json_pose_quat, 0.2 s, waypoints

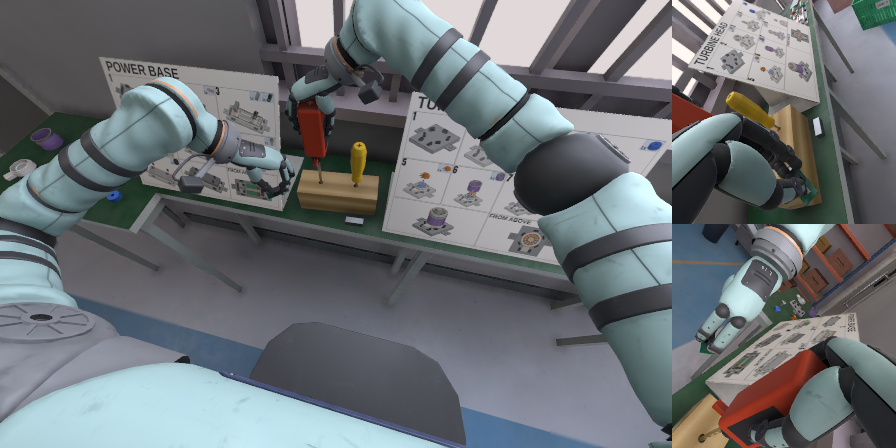R 499 168 1009, -1 8 -100, -10 99 8, 36, tips 13 9 105, 18 57 106, 5 58 106. L 398 215 944, 0 0 -100, -51 86 0, 8, tips 13 -28 104, 20 -48 105, 5 -50 105. Base. Head 14 52. Camera 145 20 1323, 46 15 -87, 24 -97 -4
{"right": {"position": [0.499, 0.168, 1.009], "rotation": [0.005, 0.049, -0.998, -0.040], "gripper": 0.036, "thumb": [0.013, 0.009, 0.105], "index": [0.018, 0.057, 0.106], "middle": [0.005, 0.058, 0.106]}, "left": {"position": [0.398, 0.215, 0.944], "rotation": [0.001, 0.263, -0.965, 0.000], "gripper": 0.008, "thumb": [0.013, -0.028, 0.104], "index": [0.020, -0.048, 0.105], "middle": [0.005, -0.050, 0.105]}, "base": [0.000, 0.000, 0.000], "head": [0.245, 0.908]}

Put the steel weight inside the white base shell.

{"right": {"position": [0.499, 0.168, 0.997], "rotation": [0.005, 0.049, -0.998, -0.039], "gripper": 0.021, "thumb": [0.014, 0.035, 0.100], "index": [0.017, 0.035, 0.097], "middle": [0.004, 0.045, 0.100]}, "left": {"position": [0.398, 0.216, 0.944], "gripper": 0.000, "thumb": [0.012, -0.034, 0.102], "index": [0.019, -0.044, 0.104], "middle": [0.006, -0.047, 0.104]}}
